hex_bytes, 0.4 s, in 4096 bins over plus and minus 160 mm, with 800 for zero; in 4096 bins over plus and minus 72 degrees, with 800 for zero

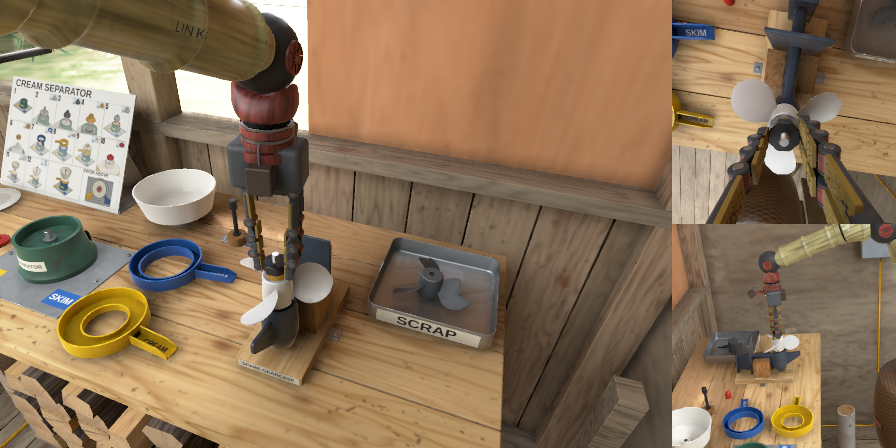R -78 373 471, -1 100 0, 99 1 -15, 35. Camera 579, 1 55 83, 100 -3 0

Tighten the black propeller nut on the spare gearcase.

8048027F8800800800A4D
